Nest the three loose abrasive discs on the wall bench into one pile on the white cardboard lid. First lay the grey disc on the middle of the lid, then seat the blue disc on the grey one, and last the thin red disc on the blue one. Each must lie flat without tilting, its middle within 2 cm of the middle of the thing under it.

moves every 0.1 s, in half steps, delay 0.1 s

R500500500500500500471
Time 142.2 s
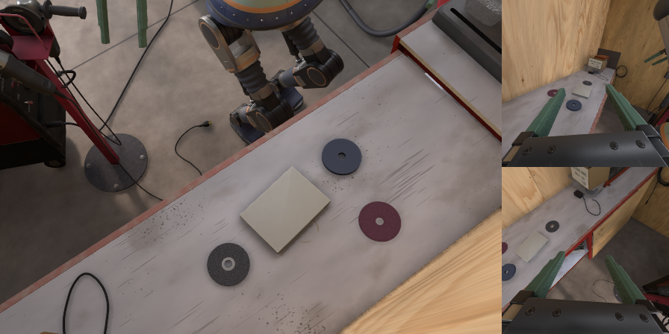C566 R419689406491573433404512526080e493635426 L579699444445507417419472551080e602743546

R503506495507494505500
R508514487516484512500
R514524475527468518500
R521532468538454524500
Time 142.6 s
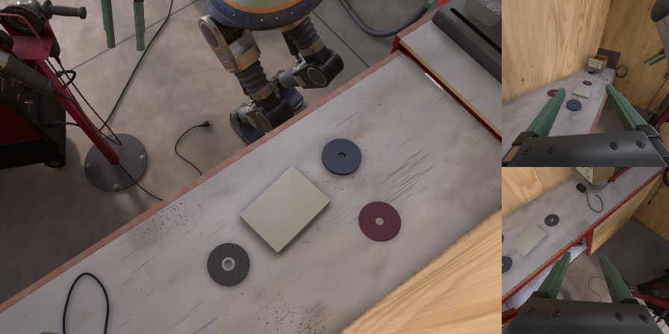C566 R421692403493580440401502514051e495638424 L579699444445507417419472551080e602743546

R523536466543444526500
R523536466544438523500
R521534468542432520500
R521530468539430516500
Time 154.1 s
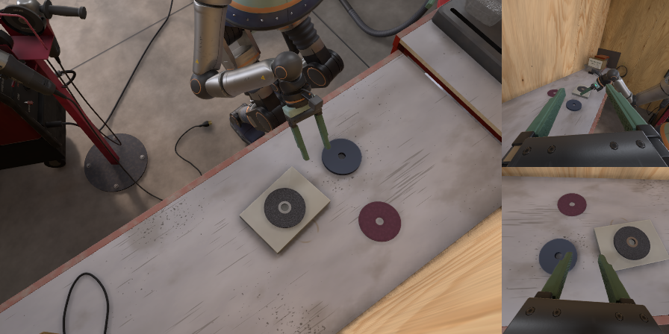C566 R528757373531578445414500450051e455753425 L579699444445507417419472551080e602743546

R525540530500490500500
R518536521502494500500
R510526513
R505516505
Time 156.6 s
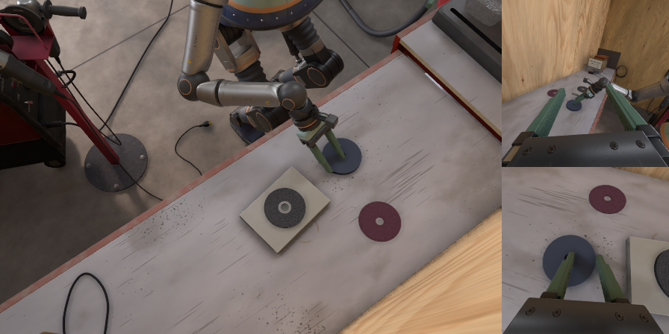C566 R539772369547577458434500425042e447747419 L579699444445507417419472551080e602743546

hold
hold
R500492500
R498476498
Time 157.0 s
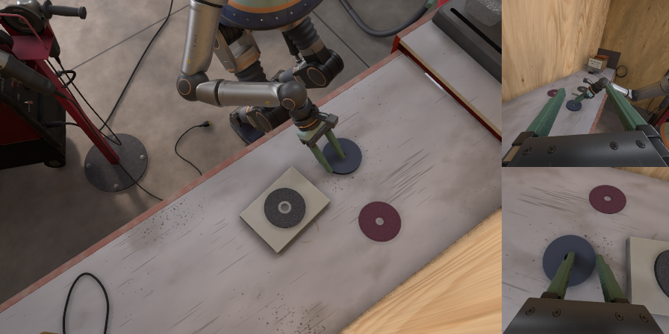C566 R539772369547577458433500425042e447746419 L579700444445507417419472551080e602743546

R493454493500502500500
R486442488500504500500
R474432476500510500500
R458434464500518500500e493480483
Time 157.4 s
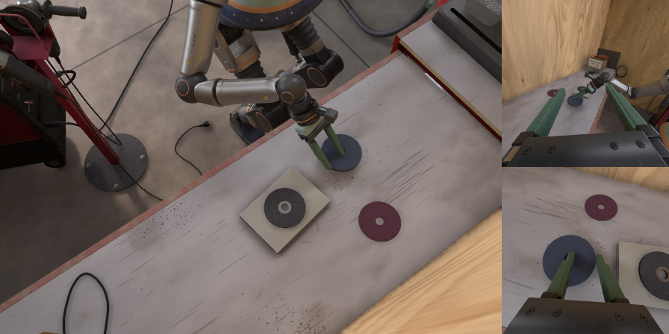C566 R536760366545578456431500428042e446742414 L579699444445507417419472551080e602743546

R439452449500524500500e482482491
R425478437500526500500e467484497
R418494432500528500500e462484502
R416500432500530500500e464486506
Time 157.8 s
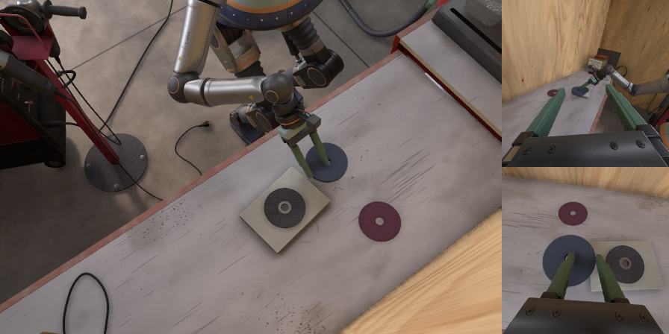C566 R521753354537577448418500442042e441738413 L579700444445507417419472551080e602744546

R421502436500528500500e471488507
R425506439500524500500e477490506
R435514448500520502500e481494507
R447522458498516502500
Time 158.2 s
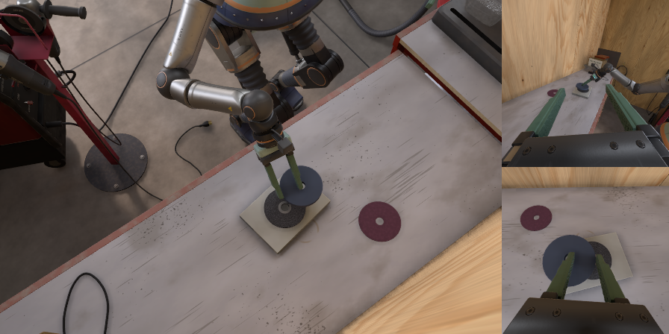C566 R505755341527578443409501458042e435736415 L579699444445507417419472551080e602743546

R463528470498510500500
R474528480500506500500
R484522488500504500500
R491514493
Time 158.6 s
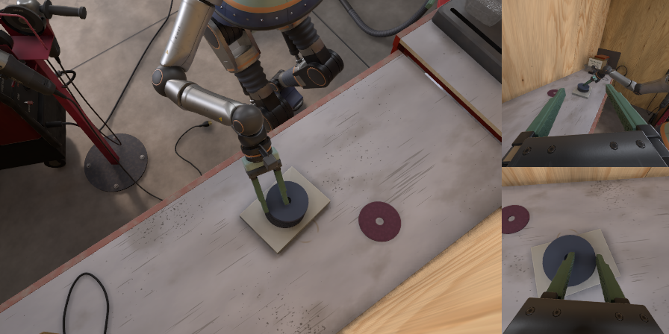C566 R498760336523577441407500464042e433736416 L579700444445507417419472551080e602743546

R498506498
hold
hold
R500500500
hold
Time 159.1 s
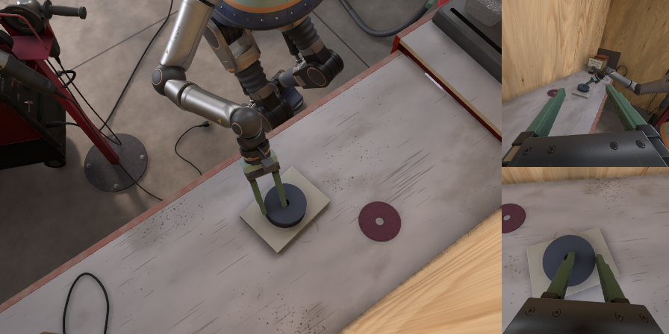C566 R498761336523577441407500464042e433737417 L579699444445507417419472551080e602743546

hold
R500506500
R500512500
R500516500
R500514500
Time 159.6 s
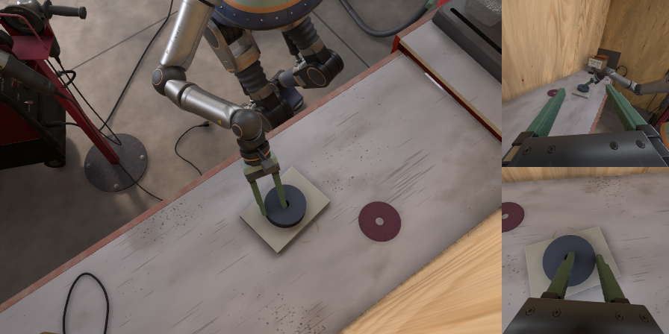C566 R498763335523577441407500464042e433737417 L579699444445507417419472551080e602743546

R500512500
R500510500500500500510
R500506500
hold
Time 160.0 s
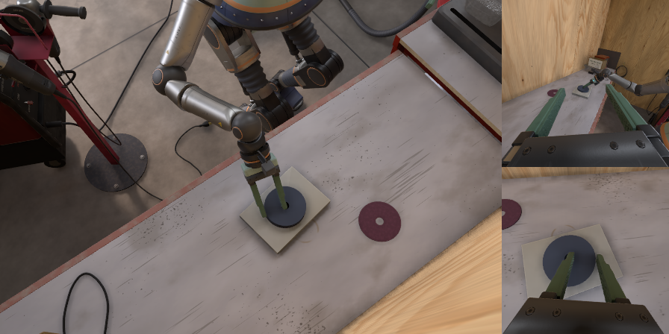C566 R498765335523577441407500464051e433738418 L579699444445507417419472551080e602743546

R500502500
hold
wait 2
R500486500
R504470499e506496489
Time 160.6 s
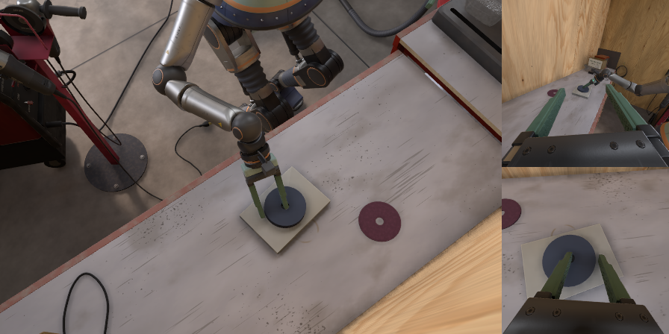C566 R498765335523577441407500464052e433737418 L579699444445507417419472551080e602743546

R516452499e517492479
R534444499500498500500e528486471
R562448498500494500500e549488462
R588462496500492500500e573496460
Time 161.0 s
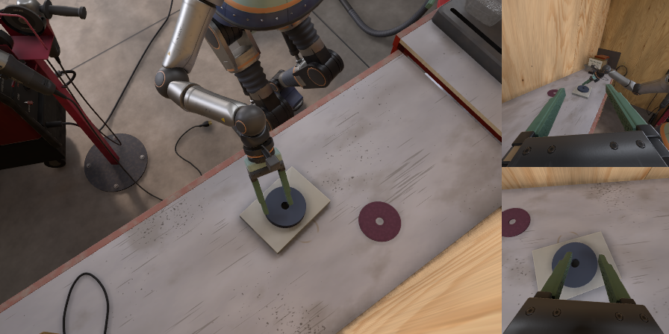C566 R503755335524577441407500463052e439735412 L579699444445507417419472551080e602743546

R605480495500490500500e588502466
R609492497500488500500
R613498498500488500500
R613500498500488500500
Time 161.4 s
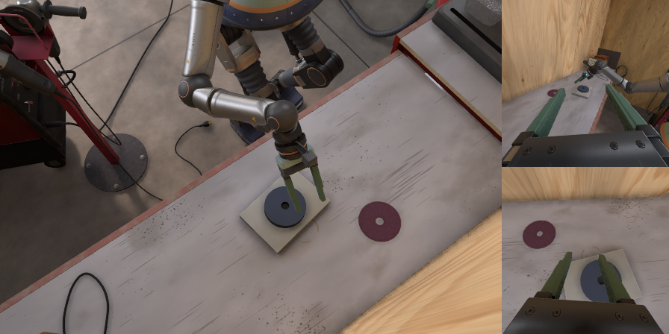C566 R525751334528578443410500456052e458735405 L579699444445507417419472551080e602743546

R607514497500488500500
R595532499500490500500
R571548499500492498500
R548558498498494498500
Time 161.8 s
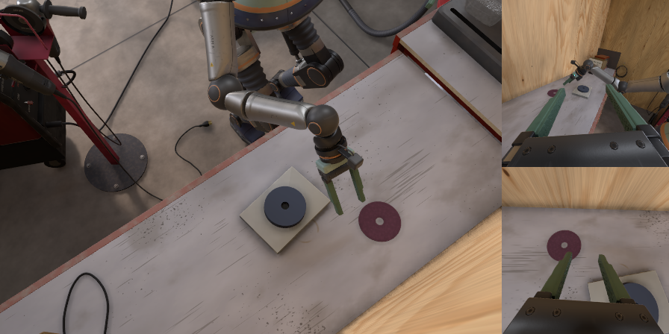C566 R547756334531578446414500449052e474734405 L579700444445507417419472551080e602743546

R530556499500496498500
R518546501500496500500e514516514
R510534500
R504522501
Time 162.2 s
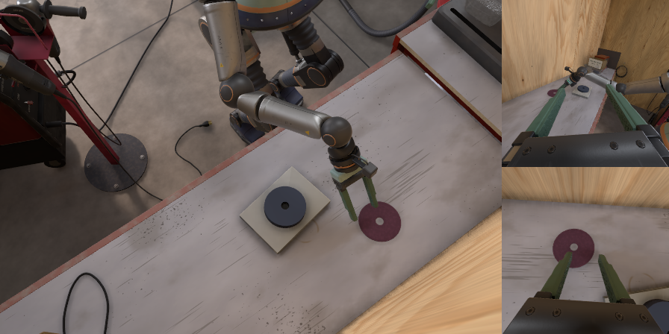C566 R553767333533578447416500446052e478737407 L579700444445507417419472551080e602744546

R500510500
R500502500
hold
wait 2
R504500489500502500500
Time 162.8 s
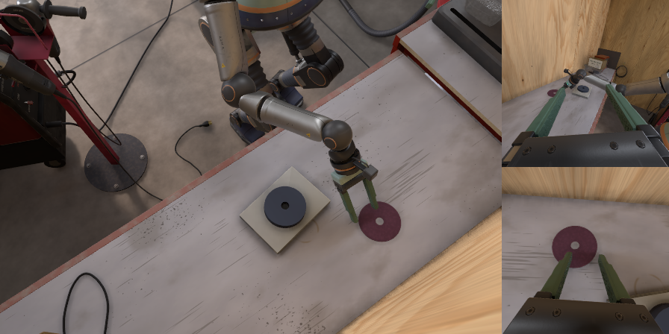C566 R553769333533578447416500446052e478738408 L579699444445507417419472551080e602744546

R511502478500504500500
R513506470500506500500
R513508468500506498500
R510510476500506498500
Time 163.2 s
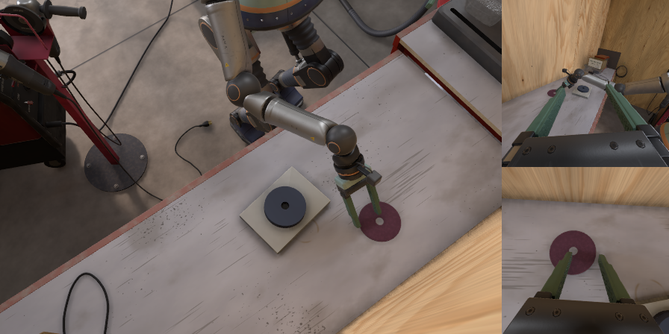C566 R555770328532578446414500449052e483734406 L579699444445507417419472551080e602744546

R508512485
R505514491
R502516498
R500512500
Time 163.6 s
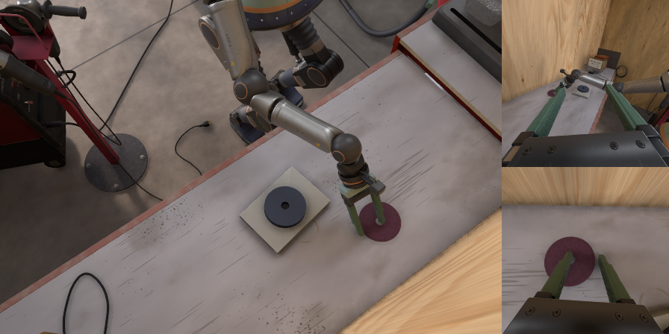C566 R557773325531578445413500451052e486733407 L579699444445507417419472551080e602744546

hold
hold
R500504500500500500484
hold
hold
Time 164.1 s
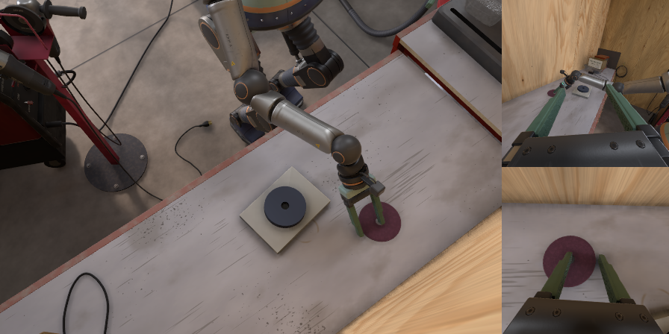C566 R556773325531577445413500451048e486734407 L579699444445507417419472551080e602744546

hold
R500504502
hold
hold
R498504500502500502490
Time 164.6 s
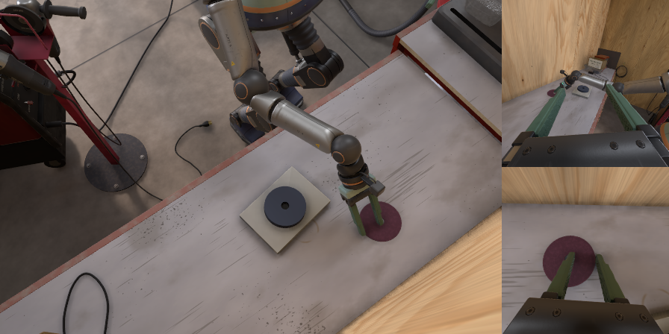C566 R557773325531577445413500451041e486734407 L579699444445507417419472551080e602744546

hold
R498504500500500502500
hold
hold
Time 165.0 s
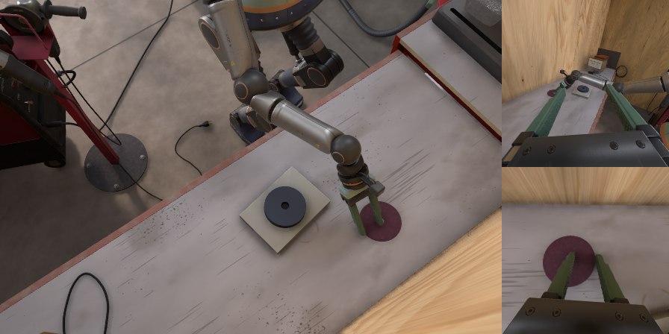C566 R557773325532577445413501451041e486733407 L579699444445507417419472551080e602744546

R498490500
R494474501
R488452500500502502503
R486450500
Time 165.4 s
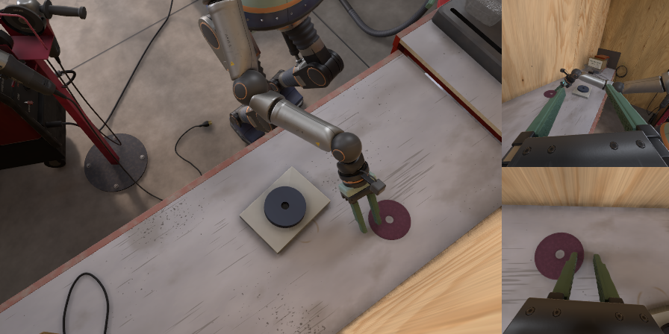C566 R556768325530578445413500452035e485732405 L579700444445507417419472551080e602744546

R492472501
R498496500
hold
R505500503500500500516
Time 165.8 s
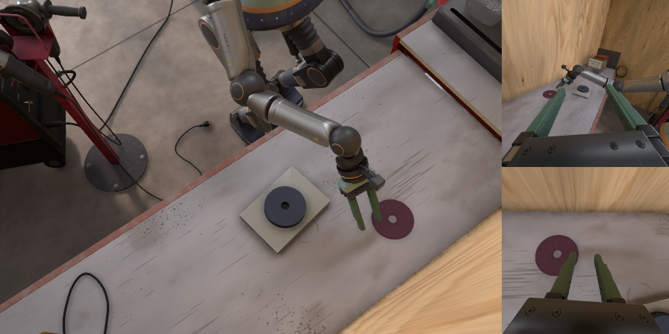C566 R555764326530578445412500452035e484732405 L579699444445507417419472551080e602744546

R512500514500498500500
R524500524500494500500
R538504536500488500500
R548506545500484500500
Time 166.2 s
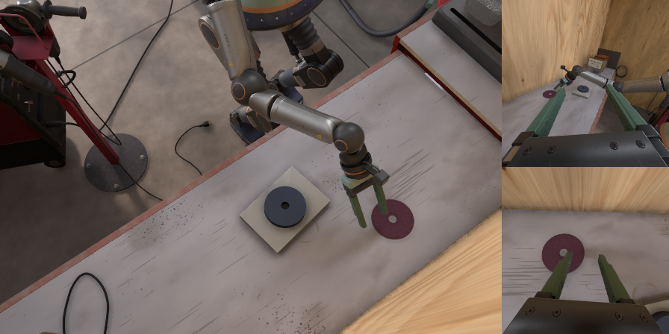C566 R560764330533578447415500448051e485733406 L579699444445507417419472551080e602743546

R550510549500484500500
R546512545500486498500
R541514538500488498500
R529512528500492500500
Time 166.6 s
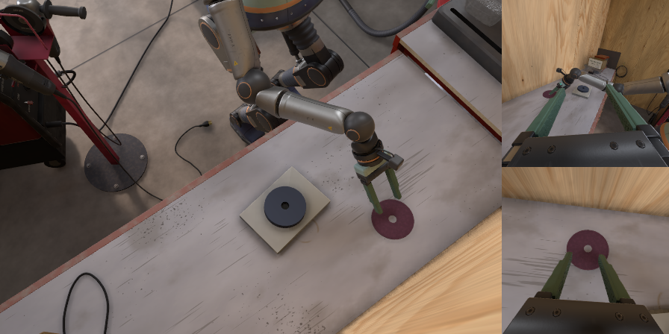C566 R570767340539578450421500439051e488735408 L579699444445507417419472551080e602743546

R519510519
R510506511500498500500
hold
R500500500
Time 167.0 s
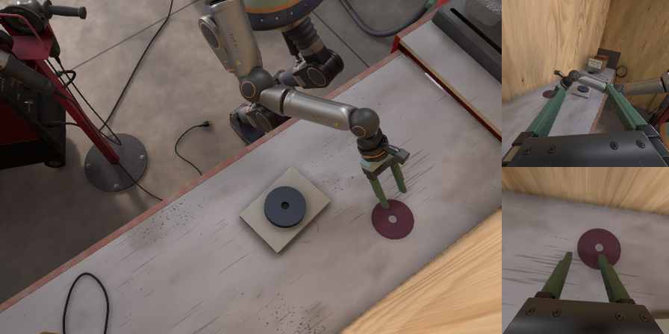C566 R572768343539578451422500437051e489735409 L579699444445507417419472551080e602744546

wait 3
R507502491500496500500
R513504482500492500500
R519506477500488500500
R522508474500486500500
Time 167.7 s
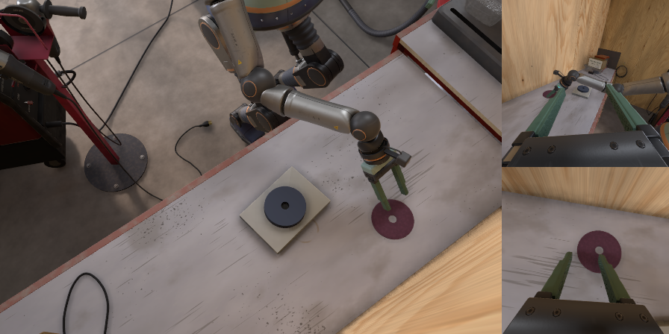C566 R574769340541578453425500434051e492733408 L579699444445507417419472551080e602744546

R517512479500490500500
R508514487500494500500
R503516493
R502516498
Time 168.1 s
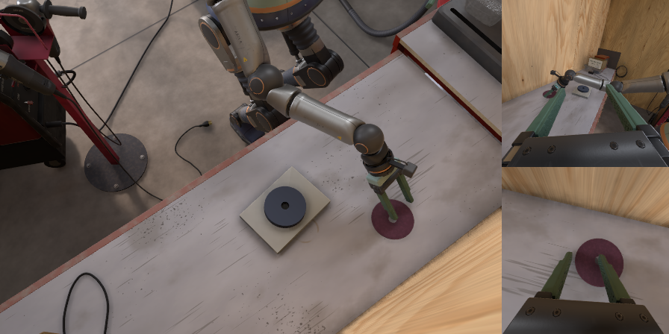C566 R577772336544578456429500429051e496729408 L579699444445507417419472551080e602743546

hold
R500504500
R500502500500500500484
hold
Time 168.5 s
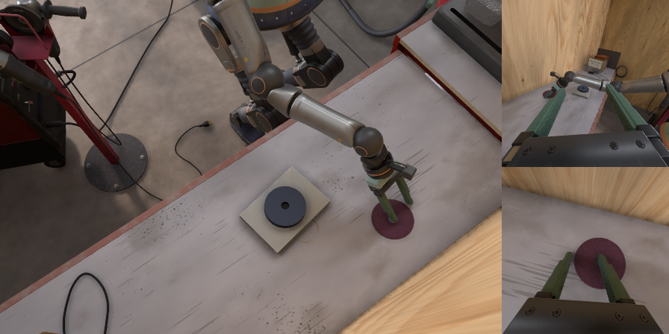C566 R577773336544578456429500429051e496730408 L579699444445507417419472551080e602743546

hold
R502502502500500500500
hold
hold
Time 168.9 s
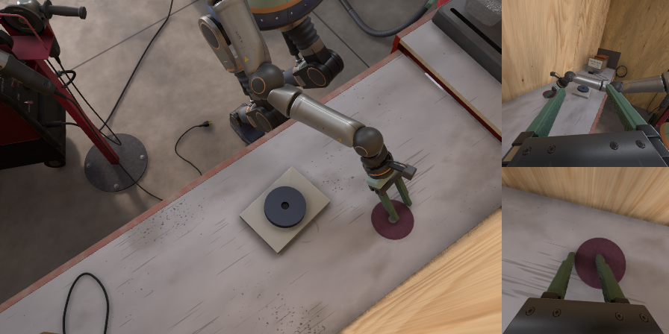C566 R577773336544578455429500429041e496730408 L579699444445507417419472551080e602744546

R498502500500500500490
hold
hold
hold
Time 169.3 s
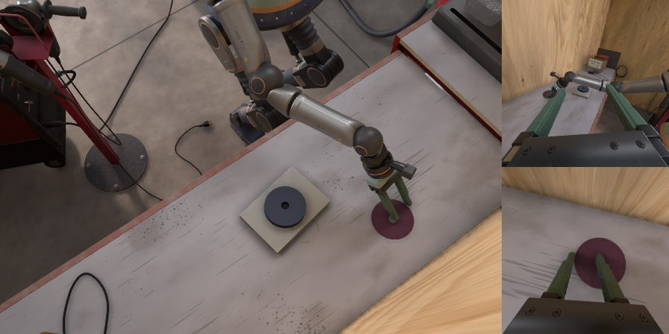C566 R577773336545578455429500429041e496730408 L579699444445507417419472551080e602744546

hold
R498490498
R496474499
R492452499500502500500
R484438501
R466428501500506500500
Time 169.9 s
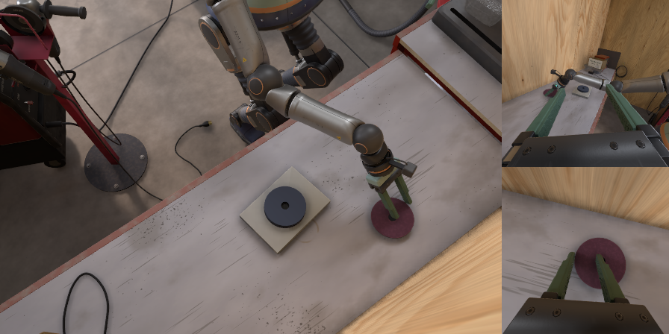C566 R576767336544578455429500430041e493729406 L579699444445507417419472551080e602744546

R446426503500510500500e460506488
R424446504500514500500
R406468507502516500500
R394486507502518500500
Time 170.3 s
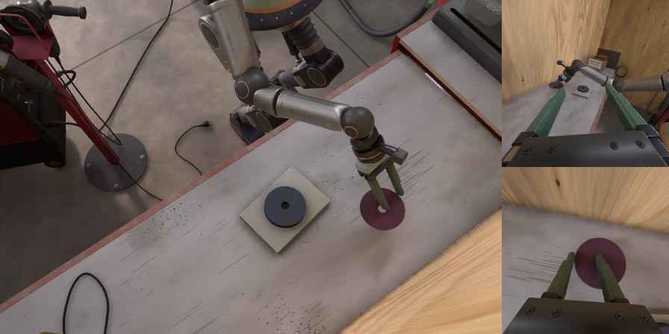C566 R562753337540578451423500436041e480732404 L579699444445506417419472551080e602743546

R394496507500518500500
R392502507500518502500
R390504507502518502500
R396506507502516500500e418512517
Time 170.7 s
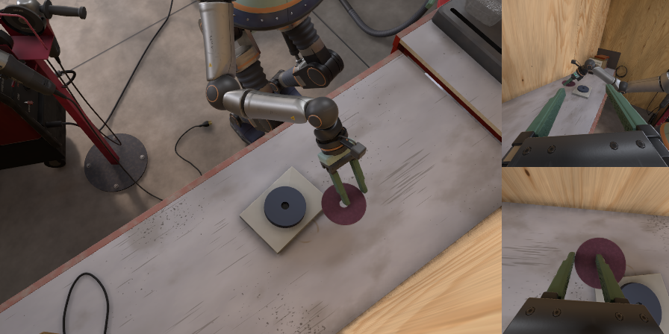C566 R539752339534578447415500447041e461735405 L579699444445506417419472551080e602743546

R402510506500514500500
R414516506500512500500
R430524505500510502500
R446530505
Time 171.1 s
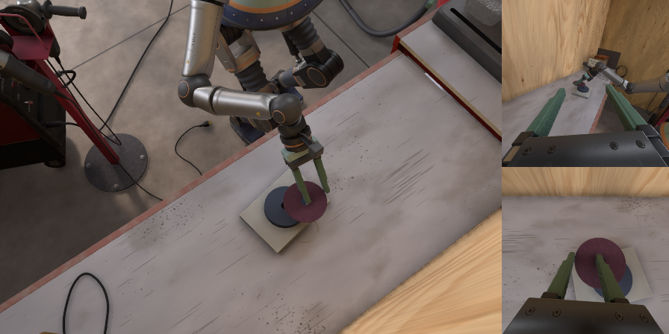C566 R520754341529577444411500455041e445736410 L579699444445506417419472551080e602743546

R462528504500504500500
R478522502
R488514500
R494508501
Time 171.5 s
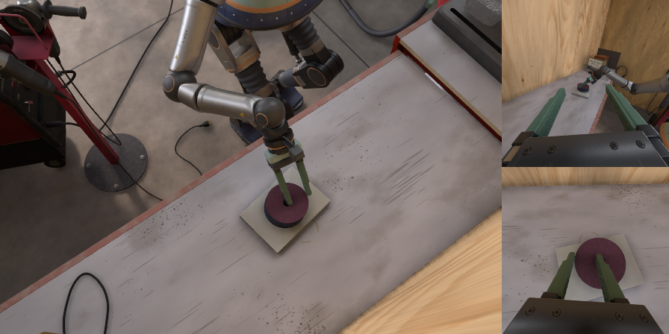C566 R512760341527578443410500457041e439737413 L579699444445507417419472551080e602743546

hold
hold
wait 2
R500508500
R500514500
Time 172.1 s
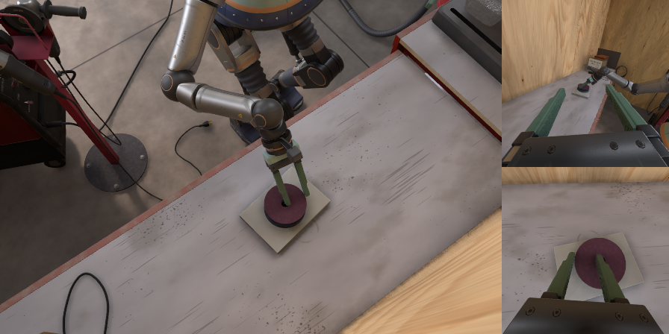C566 R512760341527578443410500457041e439737413 L579699444445507417419472551080e602743546

R500516500
R500514500
R500512500
R500510500500500500510
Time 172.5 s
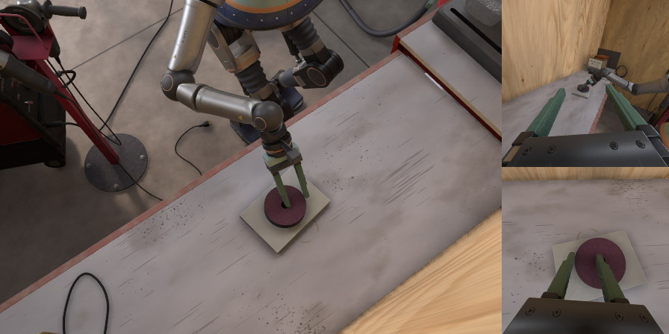C566 R512763341527578443410500457041e439738414 L579699444445507417419472551080e602743546

R500506500
R500504502
hold
hold
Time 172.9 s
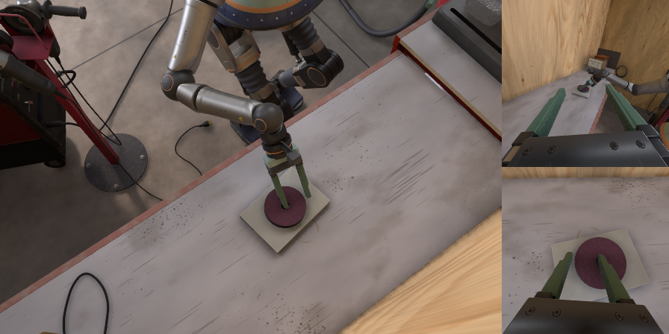C566 R512765342527578443410500457051e439738414 L579699444445507417419472551080e602743546

hold
R500488500e508502499
R500476500
R502460498
R500446500500500500529
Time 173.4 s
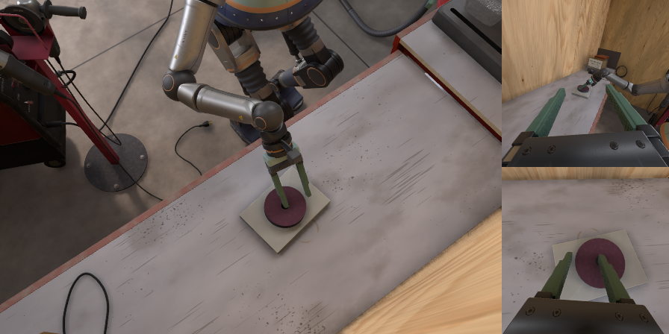C566 R512761342527578443410500457051e440737413 L579699444445507417419472551080e602743546

R494436513
R490432526
R486438537e491484491
R484448541e489490498
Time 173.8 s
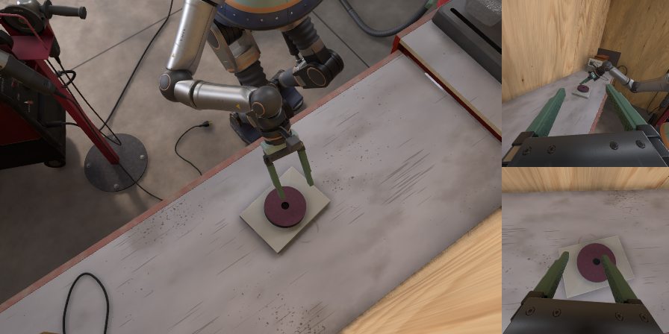C566 R511747345527577443410500457074e438733410 L579699444445507417419472551080e602744546

R484460539
R487466534
R490476528
R493484517
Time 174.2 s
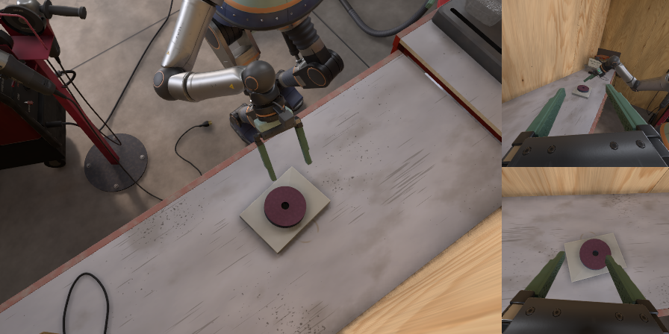C566 R508739354527577443410500457080e435731410 L579699444445507417419472551080e602744546

R497492509
hold
R500500500
hold
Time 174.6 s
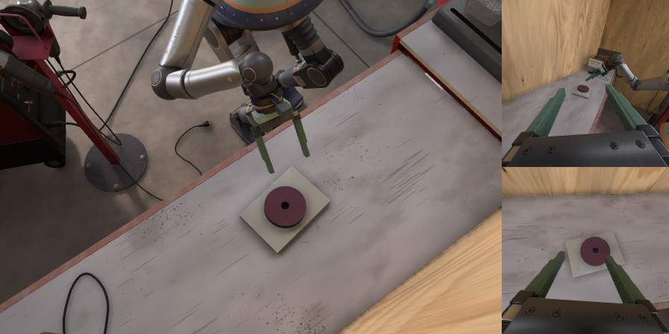C566 R507737355527578443410500457080e435730410 L579699444445507417419472551080e602744546

hold
hold
hold
hold
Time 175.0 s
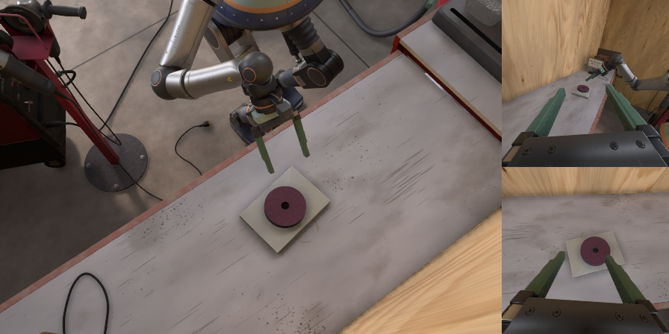C566 R507737355527578443410500457080e435730410 L579699444445507417419472551080e602744546

hold
hold
hold
hold
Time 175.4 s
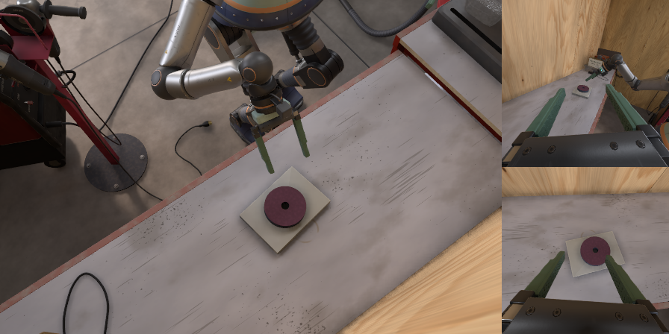C566 R507737355527578443410500457080e435730410 L579699444445507417419472551080e602744546

done
